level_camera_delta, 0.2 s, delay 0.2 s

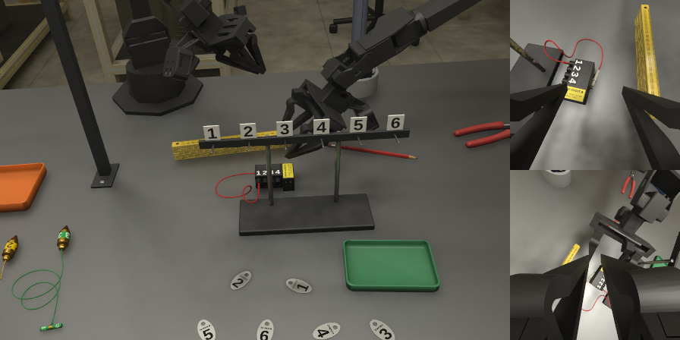R -25 393 781, 59 80 10, 58 -33 -74, 14. L 24 523 738, -65 75 -15, -18 4 98, 66. Camera 1345, -4 62 79, 100 7 0

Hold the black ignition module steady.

R500500500500500500500 L500502493500501500500
